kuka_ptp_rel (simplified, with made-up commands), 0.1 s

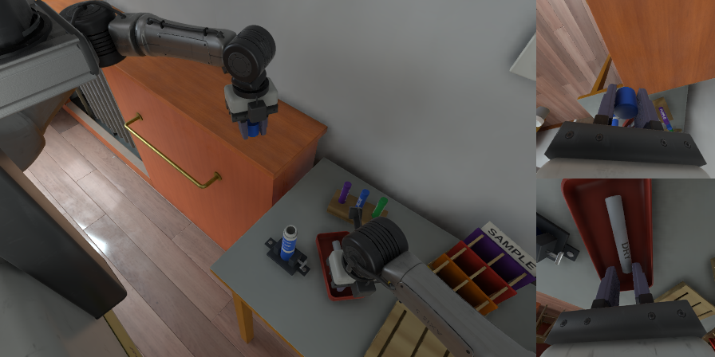R joints 80 44 -99 120 -106 76 -155, 430 -160 33, 4 6 -100, 79 -61 0, 23. L joints 89 43 -84 111 90 -94 133, 485 176 176, 1 0 -100, 91 -42 1, 29. Torso joints 349. Base. Camera 148 -204 650, 44 43 -79, 72 -70 2

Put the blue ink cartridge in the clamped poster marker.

R: PTP_REL {A1 2.52, A2 -0.24, A3 0.16, A4 0.23, A5 2.68, A6 0.92, A7 0.02}
R: GRIP(32.8)
L: PTP_REL {A1 0.10, A2 0.01, A3 0.05, A4 -0.01, A5 0.10, A6 -0.09, A7 -0.01}
L: GRIP(21.0)
SET_torso({t1 -1.0})
